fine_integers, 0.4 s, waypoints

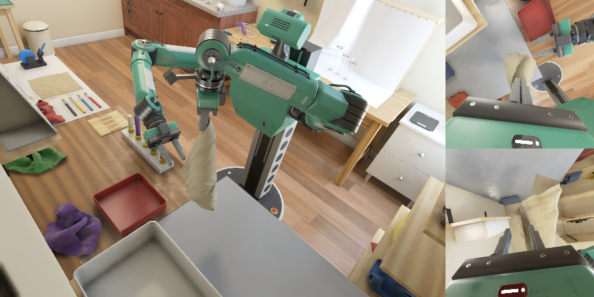R 641 78 1087, 12 93 -34, -99 13 1, 39. L 624 164 1274, 1 -1 -100, -63 -77 1, 2. Base. Camera 1036 570 1727, -58 -46 -67, -71 69 14
64132,7819,108729,-13481,15374,9506,3906,62359,16382,127416,29488,-10548,187,170,0,0,0

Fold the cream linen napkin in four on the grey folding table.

64754,11213,107541,-13486,15382,9506,3906,62384,16435,127396,29484,-10569,182,0,1,-10,0
